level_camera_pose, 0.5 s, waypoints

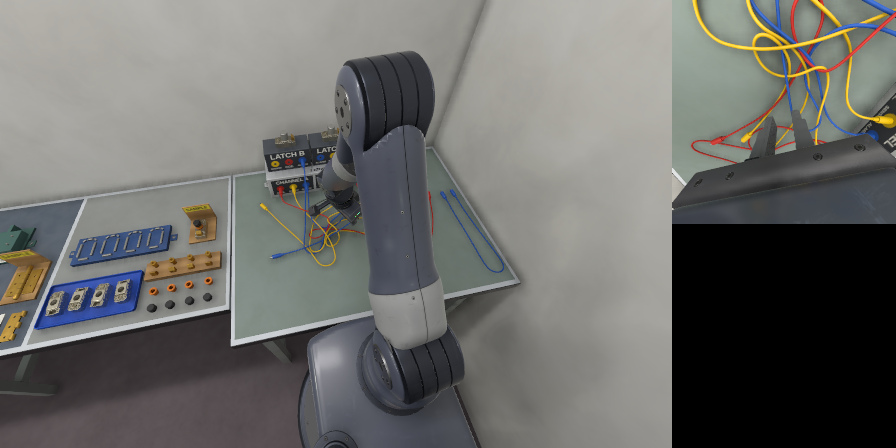R 44 678 498, 21 96 18, -65 0 76, 24. Base. Camera 753, 0 82 57, 100 0 0
R511669374521596518435500576024 B500500500

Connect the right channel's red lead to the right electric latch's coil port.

R542674382527596500500500600024
